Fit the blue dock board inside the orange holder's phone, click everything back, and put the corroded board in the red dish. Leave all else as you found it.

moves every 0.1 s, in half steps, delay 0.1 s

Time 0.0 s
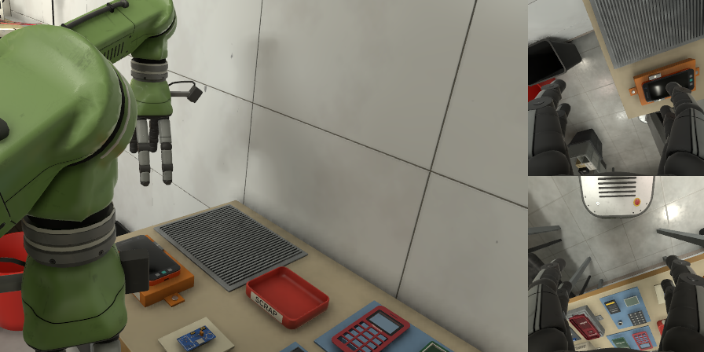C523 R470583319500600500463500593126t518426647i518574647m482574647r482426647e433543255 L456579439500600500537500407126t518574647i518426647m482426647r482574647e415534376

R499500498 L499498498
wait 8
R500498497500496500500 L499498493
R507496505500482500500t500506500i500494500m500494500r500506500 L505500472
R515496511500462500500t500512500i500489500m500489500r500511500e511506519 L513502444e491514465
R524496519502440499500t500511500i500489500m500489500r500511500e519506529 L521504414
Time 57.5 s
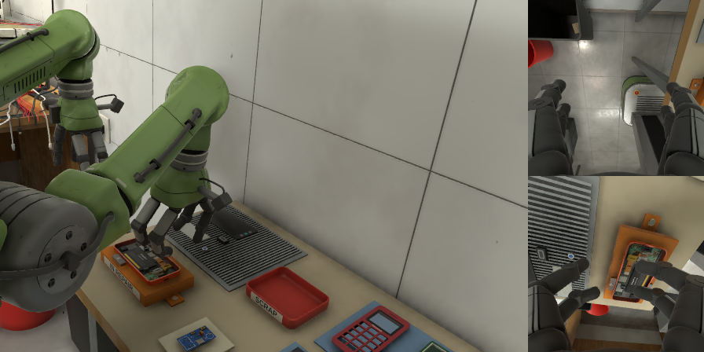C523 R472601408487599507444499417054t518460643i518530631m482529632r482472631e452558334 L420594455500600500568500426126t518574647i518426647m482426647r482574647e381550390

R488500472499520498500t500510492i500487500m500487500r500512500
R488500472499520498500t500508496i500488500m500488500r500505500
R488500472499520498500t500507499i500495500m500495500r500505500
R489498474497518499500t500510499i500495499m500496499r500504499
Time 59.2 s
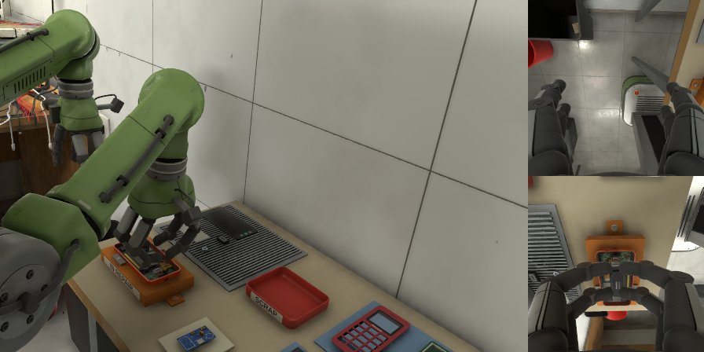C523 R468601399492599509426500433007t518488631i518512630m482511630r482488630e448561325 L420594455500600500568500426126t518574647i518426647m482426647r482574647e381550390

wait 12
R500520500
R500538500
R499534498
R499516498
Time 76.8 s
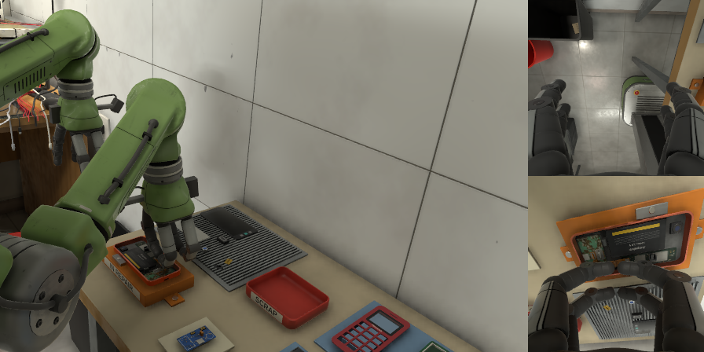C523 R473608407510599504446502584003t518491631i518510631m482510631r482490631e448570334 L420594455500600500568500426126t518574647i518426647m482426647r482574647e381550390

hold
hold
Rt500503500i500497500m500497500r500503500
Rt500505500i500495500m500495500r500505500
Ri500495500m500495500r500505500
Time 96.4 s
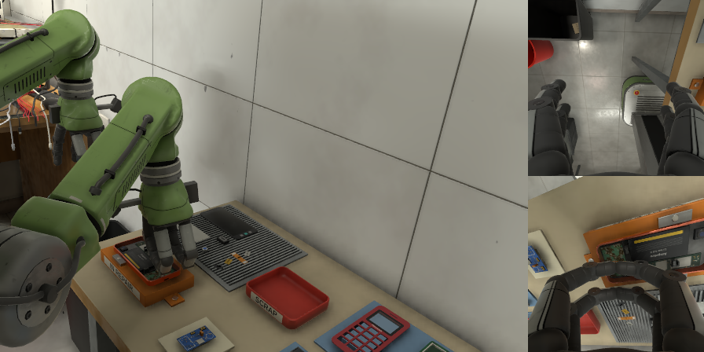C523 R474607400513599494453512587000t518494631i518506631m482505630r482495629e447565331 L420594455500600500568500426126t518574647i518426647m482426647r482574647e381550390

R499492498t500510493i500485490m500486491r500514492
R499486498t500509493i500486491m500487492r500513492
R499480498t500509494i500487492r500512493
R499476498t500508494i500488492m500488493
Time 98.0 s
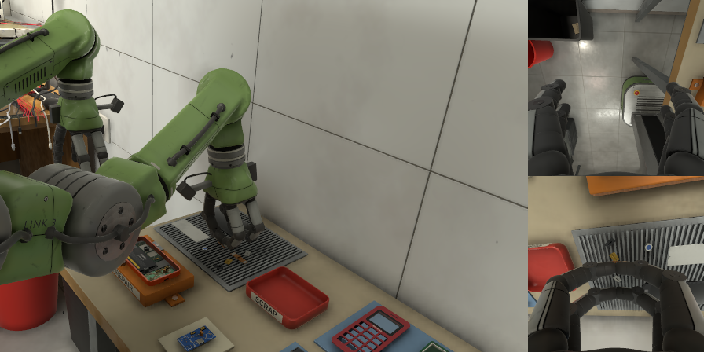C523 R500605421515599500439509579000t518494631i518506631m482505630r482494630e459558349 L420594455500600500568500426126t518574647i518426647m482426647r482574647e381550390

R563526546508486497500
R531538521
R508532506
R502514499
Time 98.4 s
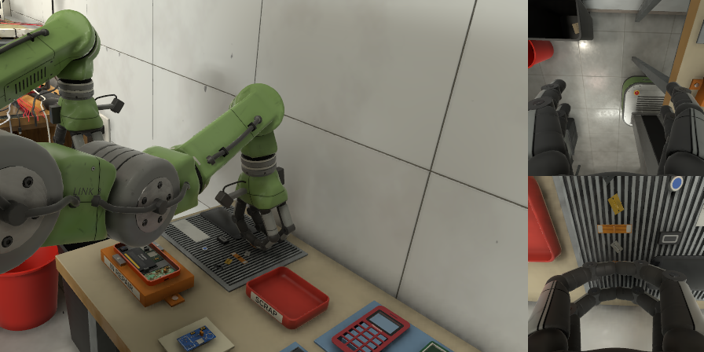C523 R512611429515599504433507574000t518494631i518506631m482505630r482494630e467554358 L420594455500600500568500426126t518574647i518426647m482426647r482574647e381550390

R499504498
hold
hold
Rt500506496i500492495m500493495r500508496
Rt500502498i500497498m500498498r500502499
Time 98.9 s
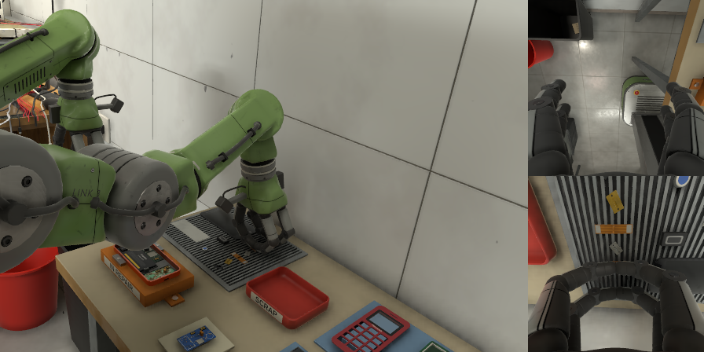C523 R512612429516599505433507574000t518494631i518506631m482505630r482494630e467555357 L420594455500600500568500426126t518574647i518426647m482426647r482574647e381550390

Rt500497500i500502500m500503500r500497501
Rt500496500i500503500m500504500r500496500
Rt500497500i500503500m500503500r500497500
hold
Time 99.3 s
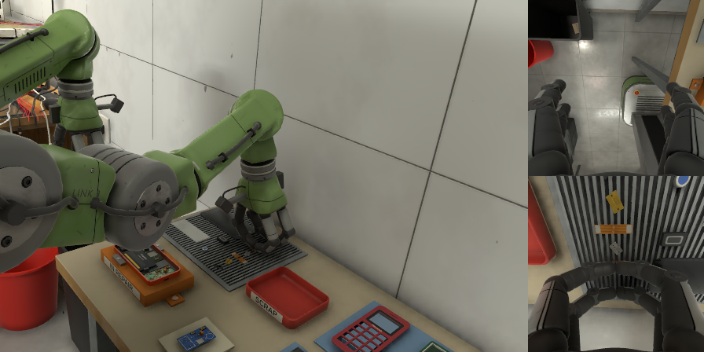C523 R512612429516599505433507574000t518492631i518508631m482508631r482492631e467555357 L420594455500600500568500426126t518574647i518426647m482426647r482574647e381550390

hold
hold
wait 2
R497476497500498500500
R491456493500490500500
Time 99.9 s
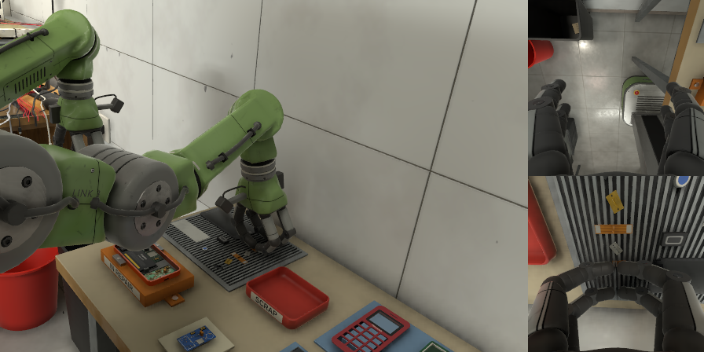C523 R512612429516599505433507574003t518490631i518509631m482510631r482491630e467555357 L420594455500600500568500426126t518574647i518426647m482426647r482574647e381550390

R468458482502466499500
R444476467503440501500r500499500
R430486459503426503500
R425490456503422503500
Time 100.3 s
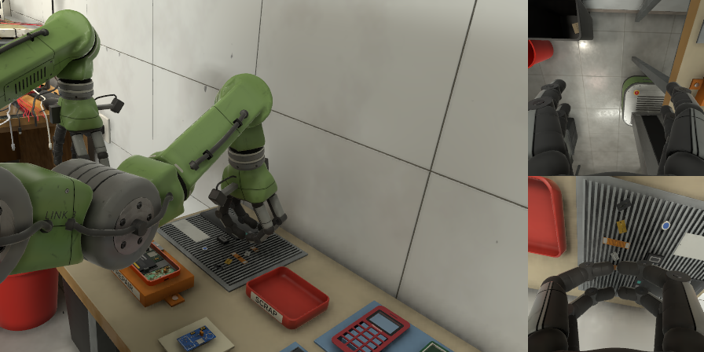C523 R504605425513598511414506551003t518490631i518509631m482510631r482490630e463558352 L420594455500600500568500426126t518574647i518426647m482426647r482574647e381550390

R422492453501420502500
R423492451501418502500
R423492449501418504500
R422492447503418503500
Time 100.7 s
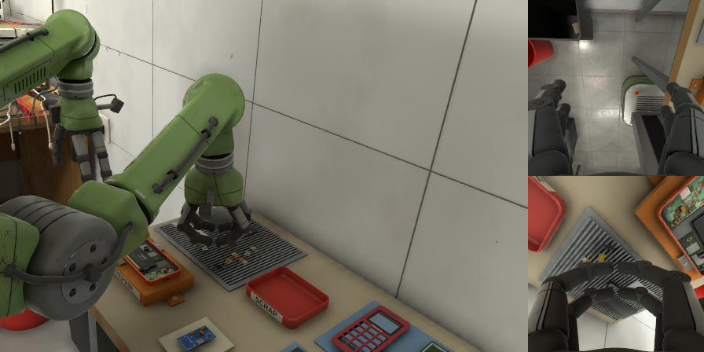C523 R488603416504598518400504496003t518490631i518509631m482510631r482490631e456563339 L420594455500600500568500426126t518574647i518426647m482426647r482574647e381550390

R424492446503420503500
R429492449501426504500
R444494456501440502500e480488462 Le500502500
R459496468501454502500
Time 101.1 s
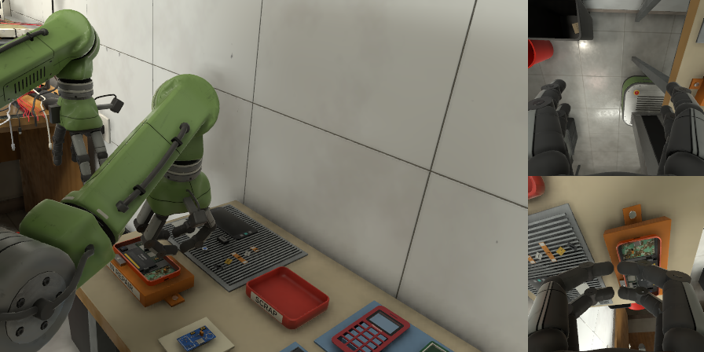C523 R472601406492598519417504445003t518490631i518509631m482510631r482490631e450564327 L420594454500600500568500426126t518574647i518426647m482426647r482574647e381550390

R477498483501474502500
hold
hold
hold
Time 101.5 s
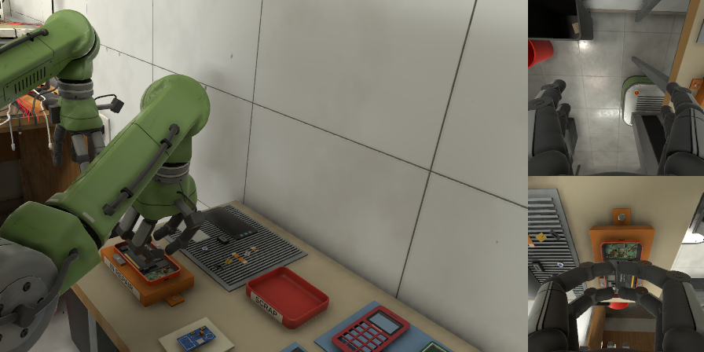C523 R468601403488598518427504432003t518490631i518509631m482510631r482490631e448562323 L420594455500600500568500426126t518574647i518426647m482426647r482574647e381550390

R499520498
R499538498
R499534496
R499516498
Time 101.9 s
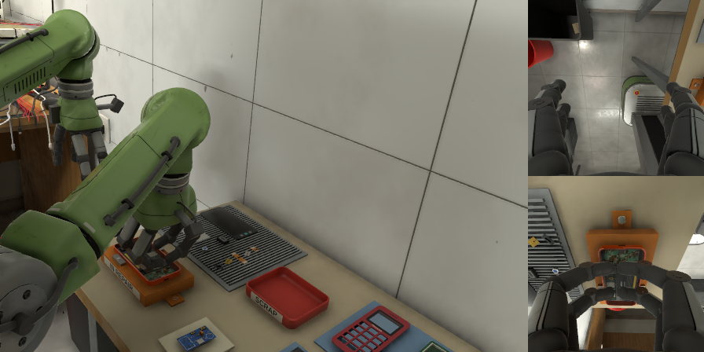C523 R468606403488598517426503432003t518490631i518509631m482510631r482490631e448564323 L420594454500600500568500426126t518574647i518426647m482426647r482574647e381550390

R499508498
R499506498
hold
hold
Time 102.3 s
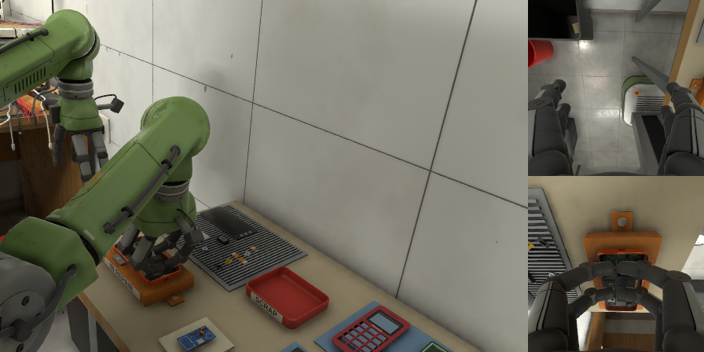C523 R468608403488598518426504432003t518491630i518509631m482510631r482490631e447565322 L420594454500600500568500426126t518574647i518426647m482426647r482574647e381550390

Rt500502500i500497500m500497500r500503500
Rt500505500i500495500m500495500r500505500
Ri500495500m500495500r500505500
Rt500500499i500498499m500498499r500502499
Rt500503497i500492495m500493496r500506496
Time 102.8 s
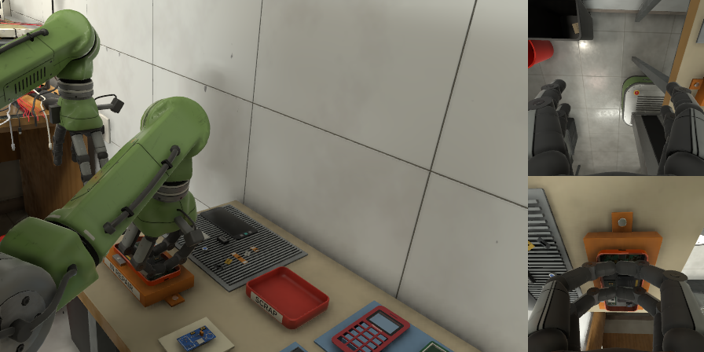C523 R468608402488598518426503433000t518493630i518507631m482506631r482493631e447565322 L420594454500600500568500426126t518574647i518426647m482426647r482574647e381550390

Rt500508494i500487490m500488491r500512491
Rt500511493i500484489m500484489r500516489
Ri500483488m500485489
Rm500485490
Rt500511492
R499498498
R499494498
R499492498
R499492498
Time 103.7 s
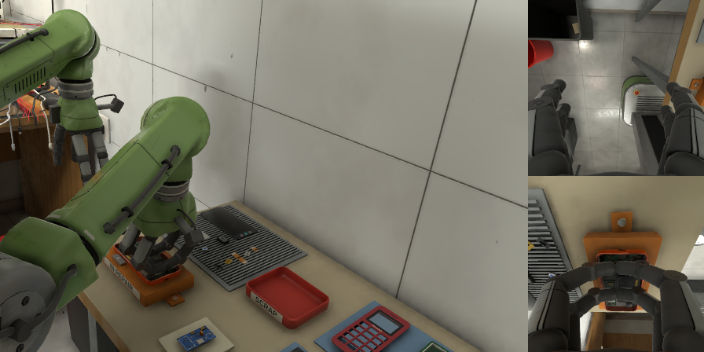C523 R468607402488598518426503433000t518493630i518507631m482505630r482494629e447565322 L420594455500600500568500426126t518574647i518426647m482426647r482574647e381550390

R499490498
R499488498
R499484498
R499480498
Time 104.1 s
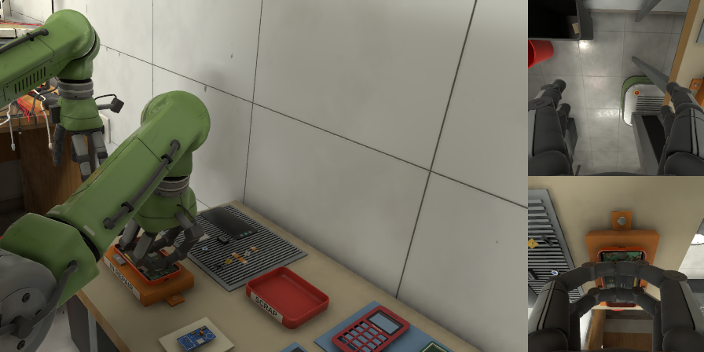C523 R468606402488598518426503433000t518493630i518507631m482505630r482494629e447564322 L420594455500600500568500426126t518574647i518426647m482426647r482574647e381550390

R499474498
R499476498
R500484500
R499494498
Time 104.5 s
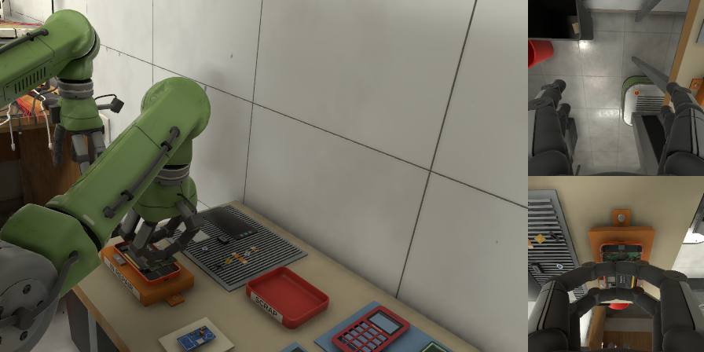C523 R468601402488598518426504433000t518493630i518507631m482505630r482494629e448563323 L420594455500600500568500426126t518574647i518426647m482426647r482574647e381550390

hold
hold
R521498499500518500500
R545498497500540500500
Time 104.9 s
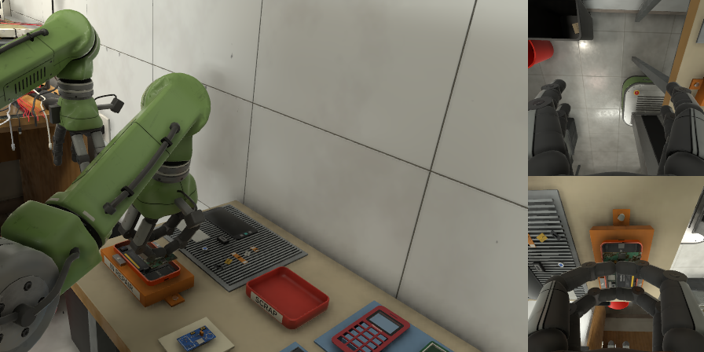C523 R468600402488598518426503433000t518493630i518507631m482505630r482494629e448562323 L420594455500600500568500426126t518574647i518426647m482426647r482574647e381550390

R572500494501560502500
R590500492499574503500
R600500490499582503500
R602500488500584500500
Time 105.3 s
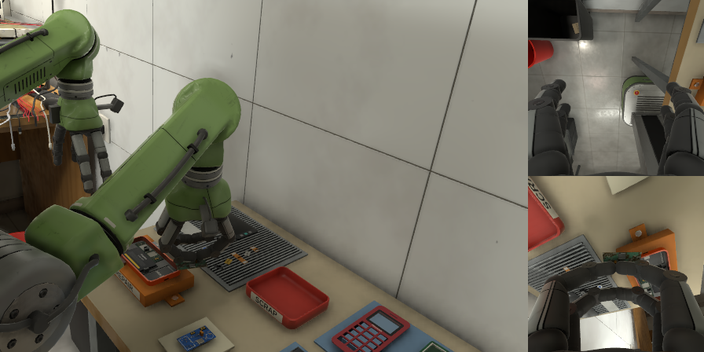C523 R485600402496598521404502474000t518493630i518507631m482505630r482494629e451564324 L420594454500600500568500426126t518574647i518426647m482426647r482574647e381550390

R600500484500584500500
R602498481500584500500
R599498480500584500500
R597498481500580500500
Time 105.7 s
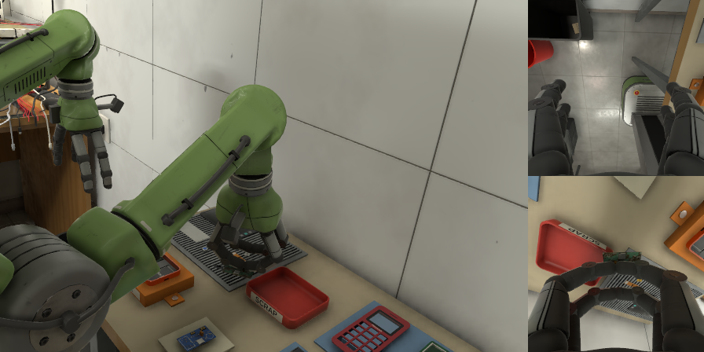C523 R507600398507598520406500534000t518493630i518507631m482505630r482494629e457565328 L420594454500600500568500426126t518574647i518426647m482426647r482574647e381550390

R581498482500568500500
R558498484500552500500
R528498490500528500500
R509498495
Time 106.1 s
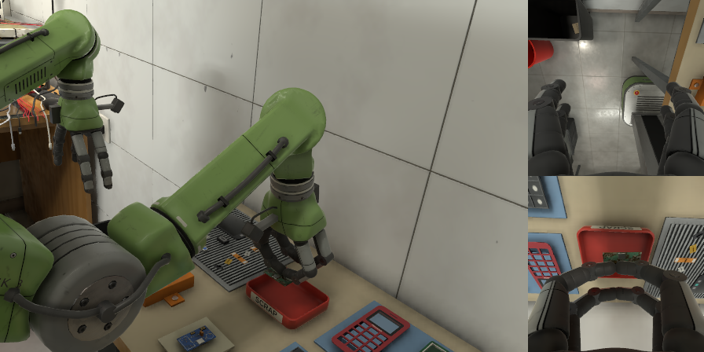C523 R522600395514598514430500571000t518493630i518507631m482505630r482494629e464564331 L420594455500600500568500426126t518574647i518426647m482426647r482574647e381550390

hold
R497500499499500498500
hold
hold
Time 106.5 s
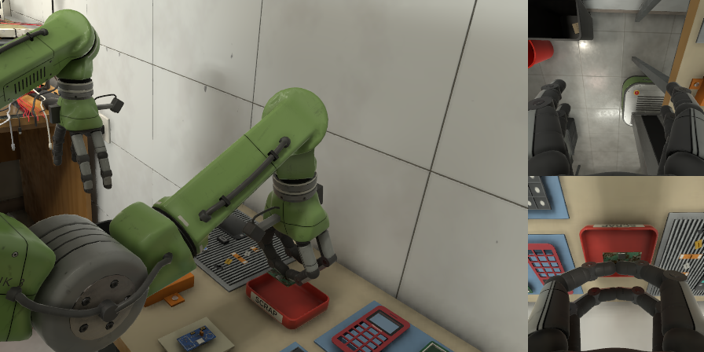C523 R523600395515598514431500572000t518493630i518507631m482505630r482494629e464564332 L420594454500600500568500426126t518574647i518426647m482426647r482574647e381550390

R497520497
R494540496
R494550496
R497546497
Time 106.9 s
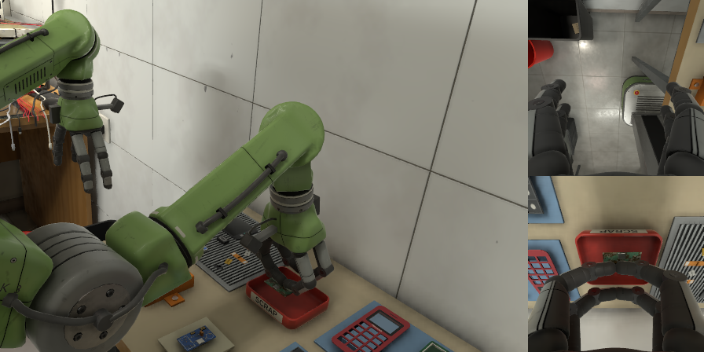C523 R522605395515598514431500572000t518493630i518507631m482505630r482494629e463566331 L420594454500600500568500426126t518574647i518426647m482426647r482574647e381550390

R499532496502500499500
R499514498
R499504498
R499502498
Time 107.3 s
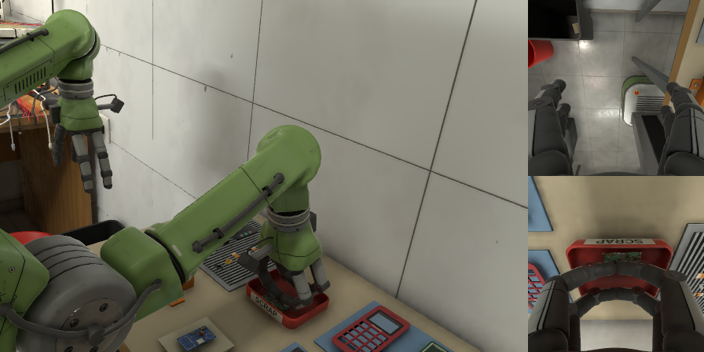C523 R522612394515598514431500572000t518493630i518507631m482505630r482494629e462568329 L420594454500600500568500426126t518574647i518426647m482426647r482574647e381550390

R499502498
hold
hold
hold
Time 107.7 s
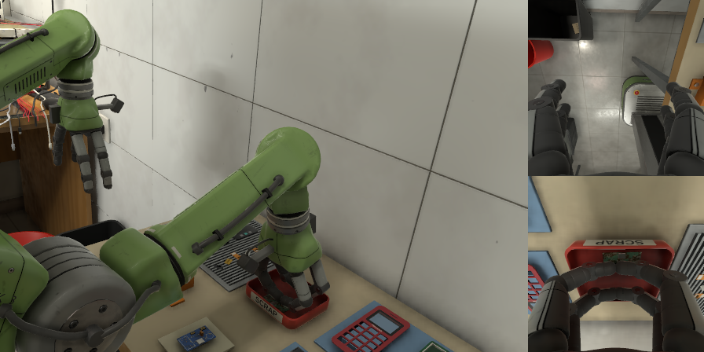C523 R522613394515598514431500572000t518493630i518507631m482505630r482494629e462568329 L420594454500600500568500426126t518574647i518426647m482426647r482574647e381550390

Rt500506496i500490494m500492495r500508495
Rt500500499i500499500m500499500r500501500
Rt500499500i500501500m500501500r500499500
Rt500498500i500502500m500501500r500499500
Rt500497500i500504500m500503499r500498499
Rt500496500i500505500m500505500r500496500
hold
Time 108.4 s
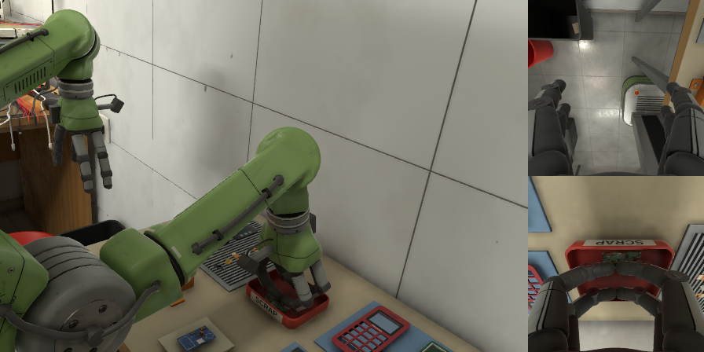C523 R522612394515598514431500572002t518491630i518509631m482508630r482492629e462568329 L420594454500600500568500426126t518574647i518426647m482426647r482574647e381550390

Rr500497501
hold
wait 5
R497476499
R495454498500496500500
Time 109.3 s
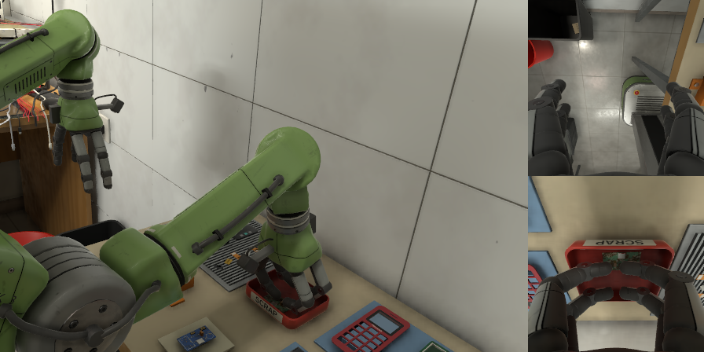C523 R522612394515598514431500572008t518488630i518512631m482512630r482489630e462568329 L420594454500600500568500426126t518574647i518426647m482426647r482574647e381550390

R482444491500478500500
R466450482500458500500t500502500i500498499m500498500r500501500
R450468473500438500500t500503499i500495497m500497498r500503498
R441486465498424501500t500501500i500498499m500499500r500501500
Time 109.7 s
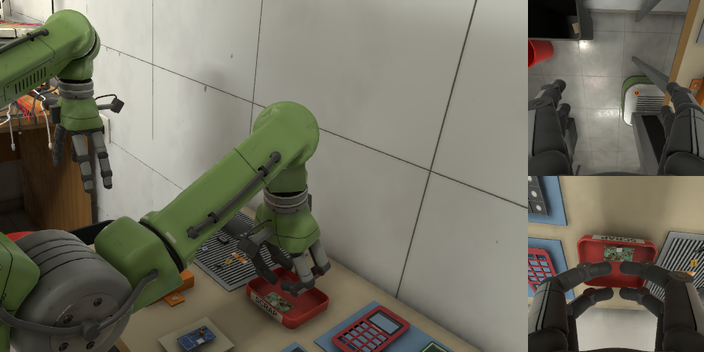C523 R518603393513598517421500561007t518489630i518512631m482511630r482489630e461566328 L420594455500600500568500426126t518574647i518426647m482426647r482574647e381550390

R436498461498420501500t500503499i500496498m500496498r500504498
R433500460499418503500t500500501i500501501m500500501r500500501
R433500460501418502500
R434498457500418500500
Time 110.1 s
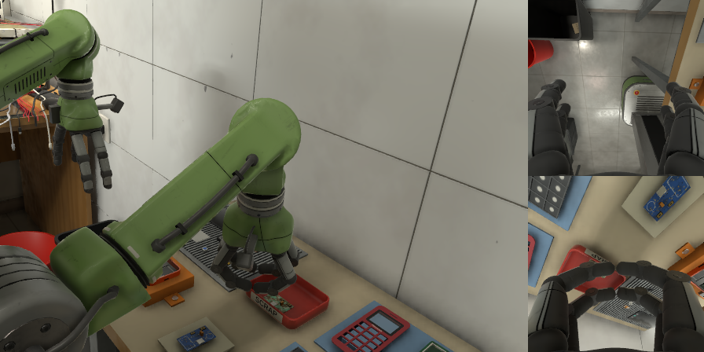C523 R505601385502598521400500509001t518491630i518508629m482508629r482492629e454566320 L420594454500600500568500426126t518574647i518426647m482426647r482574647e381550390

R436498457500420500500t500499500
R441498457498426501500
R451500464499440503500
R465500474499456503500
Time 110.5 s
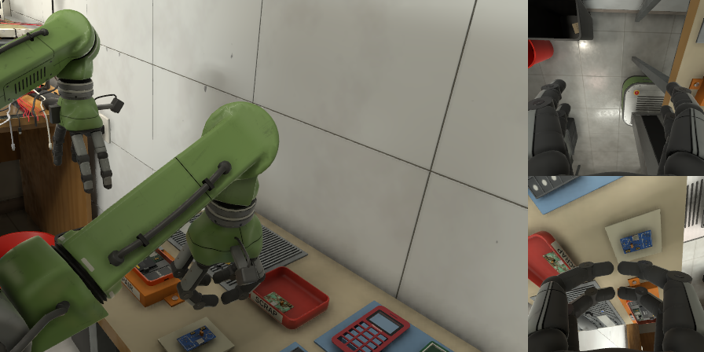C523 R492601377491598519411501454004t518490631i518510630m482509630r482491630e447563312 L420594454500600500568500426126t518574647i518426647m482426647r482574647e381550390

R482500485500474500500
R494500494500490500500
hold
hold
